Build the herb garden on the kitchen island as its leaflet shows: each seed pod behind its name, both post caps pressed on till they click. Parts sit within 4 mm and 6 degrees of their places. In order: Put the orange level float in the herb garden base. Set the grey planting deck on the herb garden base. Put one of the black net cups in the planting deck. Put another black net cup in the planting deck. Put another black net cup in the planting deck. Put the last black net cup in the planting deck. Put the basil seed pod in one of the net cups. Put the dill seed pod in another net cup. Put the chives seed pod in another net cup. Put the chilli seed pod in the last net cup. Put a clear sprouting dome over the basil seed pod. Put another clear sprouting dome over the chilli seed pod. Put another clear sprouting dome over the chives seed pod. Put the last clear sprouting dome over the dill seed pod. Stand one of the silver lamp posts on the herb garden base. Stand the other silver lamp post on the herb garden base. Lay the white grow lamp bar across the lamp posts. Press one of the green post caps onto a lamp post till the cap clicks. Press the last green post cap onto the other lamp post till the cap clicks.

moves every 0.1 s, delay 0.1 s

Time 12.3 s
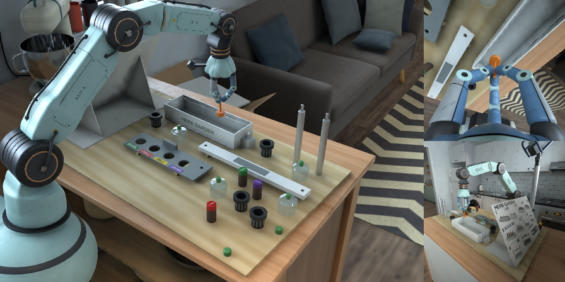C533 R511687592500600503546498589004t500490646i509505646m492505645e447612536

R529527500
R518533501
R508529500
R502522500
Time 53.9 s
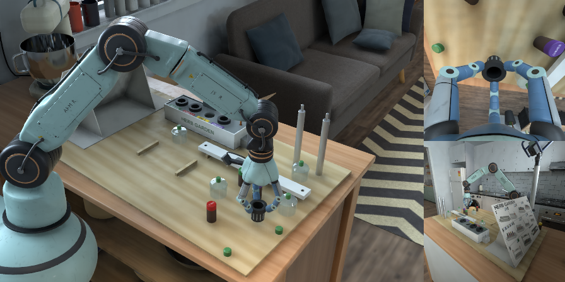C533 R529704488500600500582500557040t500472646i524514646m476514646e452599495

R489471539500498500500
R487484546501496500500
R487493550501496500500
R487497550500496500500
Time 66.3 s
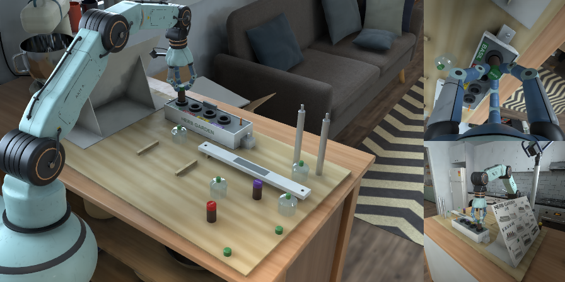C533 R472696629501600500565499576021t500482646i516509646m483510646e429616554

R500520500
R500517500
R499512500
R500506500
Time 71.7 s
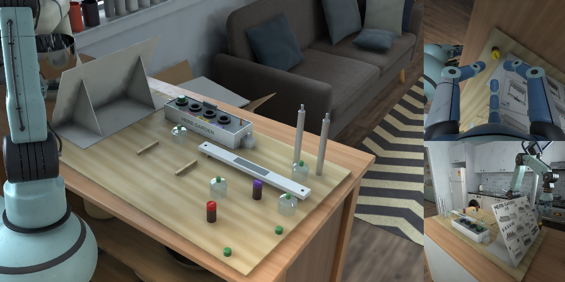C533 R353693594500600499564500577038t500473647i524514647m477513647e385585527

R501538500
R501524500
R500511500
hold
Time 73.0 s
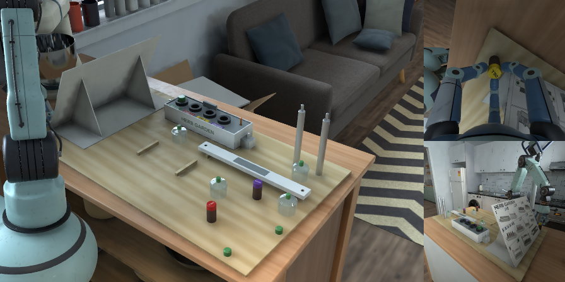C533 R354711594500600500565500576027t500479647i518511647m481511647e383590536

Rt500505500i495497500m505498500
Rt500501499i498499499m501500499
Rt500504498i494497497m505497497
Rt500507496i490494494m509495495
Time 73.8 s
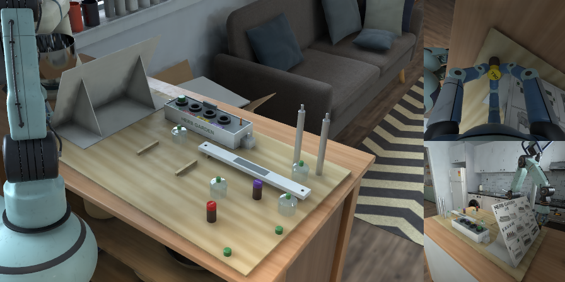C533 R354711594500600500565500576021t500482646i516509646m483509646e383590535

R500474500
R501461498
R503453496
R509451491
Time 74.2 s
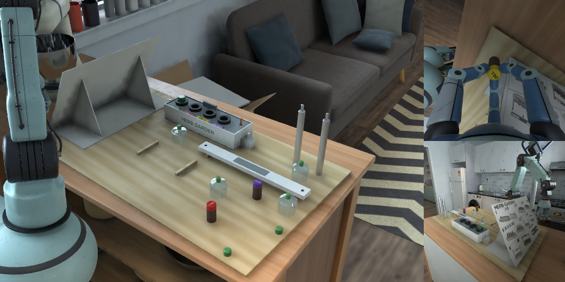C533 R355692593500600500565500576021t500482646i516509646m483509646e386585527

R516456484
R526467474
R533479467
R537488463500500499500
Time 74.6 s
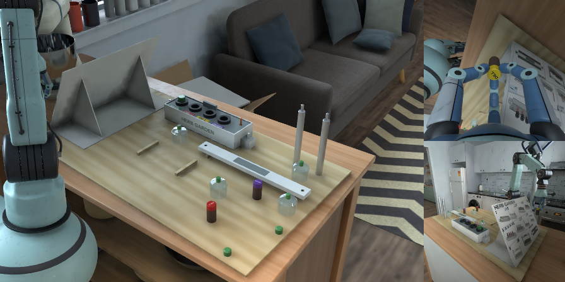C533 R365680584499600501565500576021t500482646i516509646m483509646e394579510

R538493462
R539496465
R543496467
R546496472
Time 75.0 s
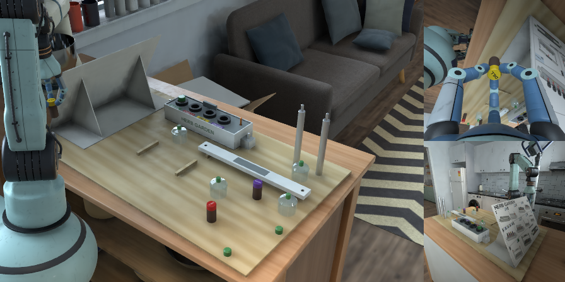C533 R382677568499600501564500576021t500482646i516509646m483509646e400577490

R548496477500500499500
R551495485
R553495492
R553495502
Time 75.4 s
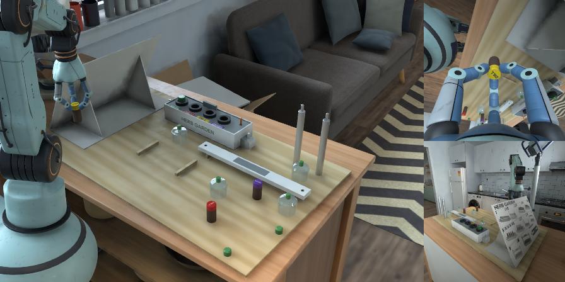C533 R404675561499600502564500577021t500482646i516509646m483509646e396577481

R553495509
R552496516500500498500
R550496522
R548496527
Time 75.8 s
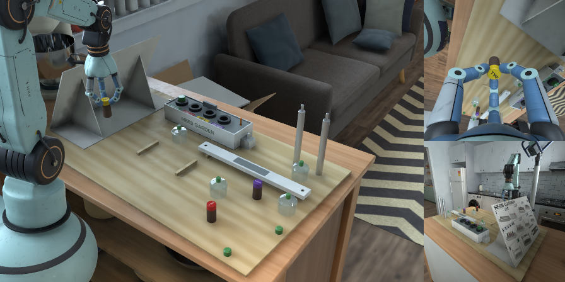C533 R426673568499600502564499577021t500482646i516509646m483509646e396576492

R546496530
R545497532
R544499532
R543505531
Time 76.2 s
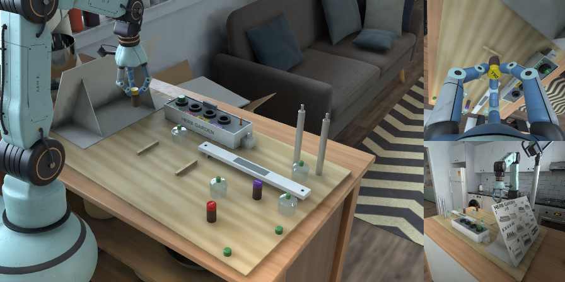C533 R445671581499600501564500577021t500482646i516509646m483509646e404580508

R541514529
R532530523
R521542516501500499500
R511541508
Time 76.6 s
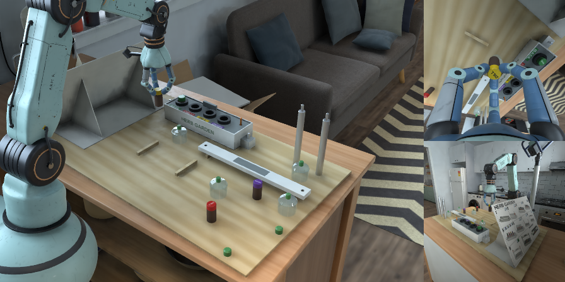C533 R458682591499600502564499577021t500482646i516509646m483509646e414586522

R504533503
R501518501
R500506500
hold
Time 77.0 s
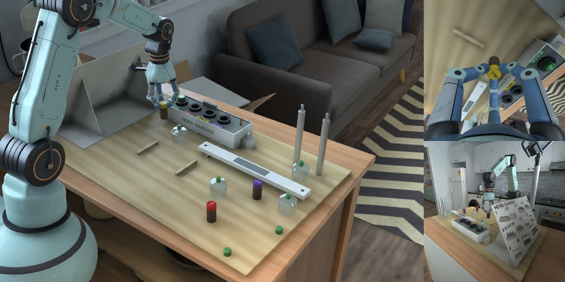C533 R459691591500600502564499577021t500482646i516509646m483509646e416588525

hold
hold
B501498500
B503492500
B506484500
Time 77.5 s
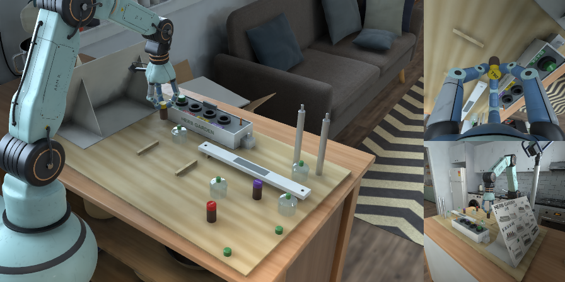C533 R460691591500600502564498577021t500482646i516509646m483509646e418588525

B508477500
Ri490493495m511496495 B510472500
B511470500
B511470500
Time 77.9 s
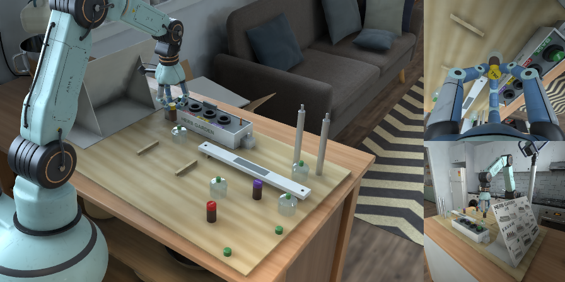C533 R472691587500600502564498577021t500482646i516509646m483509646e429588521

B510474500
B508479500
B505486500
hold
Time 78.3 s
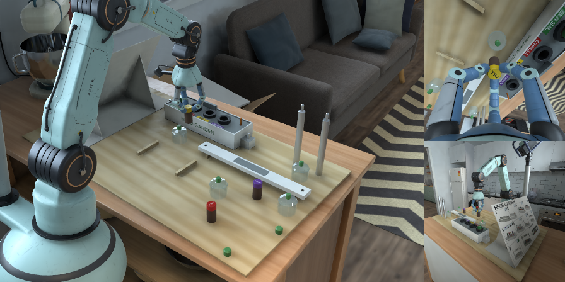C533 R483691585500600502564498577021t500482646i516509646m484509646e439588518

hold
hold
hold
hold
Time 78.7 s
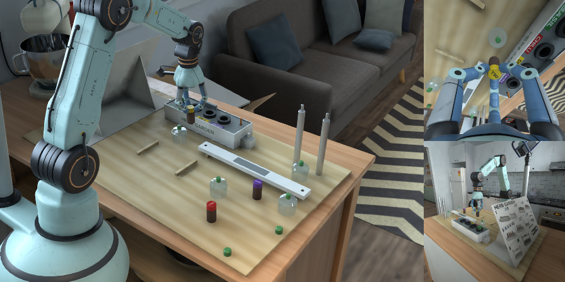C533 R482691585500600502564498577021t500482646i516509646m484509646e439588518

hold
hold
hold
R505500508
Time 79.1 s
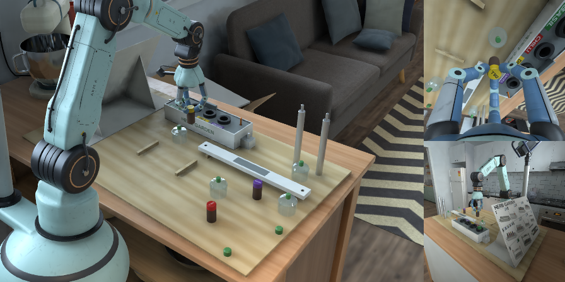C533 R482691585500600502564498577021t500482646i516509646m484509646e439588518

R511500517m510495496
R517500526
R521500533
R523500536
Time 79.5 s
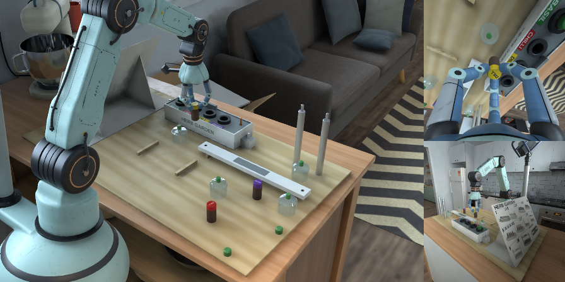C533 R488691593500600502564499577021t500482646i516509646m484509646e444594527

R522501535
R516503526
R510505517
R505504508501500499500
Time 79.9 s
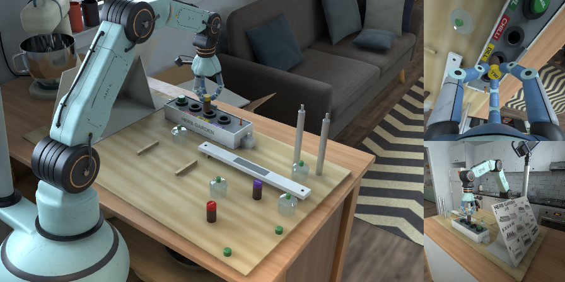C533 R496692606500600502564499577021t500482646i516509646m484509646e450604536

Rt500509496i489494494
R500500500
hold
hold
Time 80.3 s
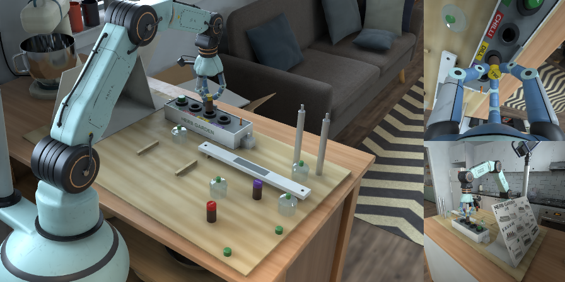C533 R497692607500600502564498577021t500482646i516509646m484509646e450604536

R501504499
R502508499499500500500
R502511499
R501513500
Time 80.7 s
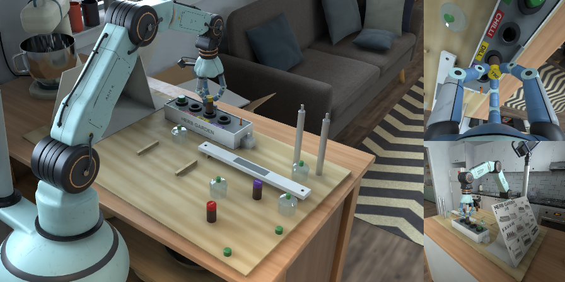C533 R497695607500600502564499577021t500482646i516509646m484509646e451605537

R500518500
R500521500
R500518500
R500512500
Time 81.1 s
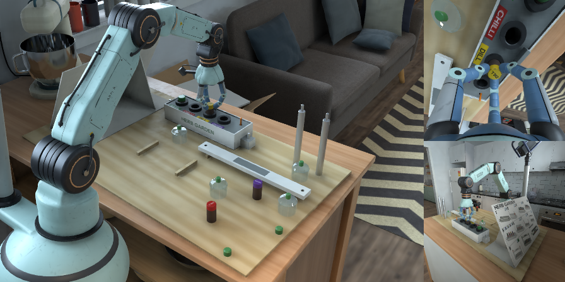C533 R497703607500600501564499577021t500482646i516509646m484509646e452607539

R500506500
R500502500
hold
hold
